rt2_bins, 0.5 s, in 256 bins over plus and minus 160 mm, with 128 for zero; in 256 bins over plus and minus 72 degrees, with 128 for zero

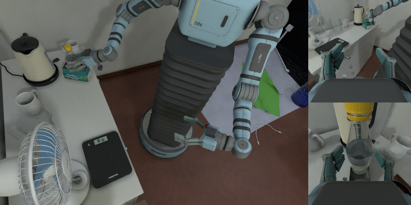R 238 -611 965, 20 -88 -43, -97 -22 -1, 86. L 432 36 1031, -15 -95 -27, -99 16 -1, 90. Camera 815 -41 1684, -57 -9 -82, -32 94 12

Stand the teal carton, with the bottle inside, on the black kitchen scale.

0 128 129 86 139 131 129 69 128 128 128 128 128 128 65
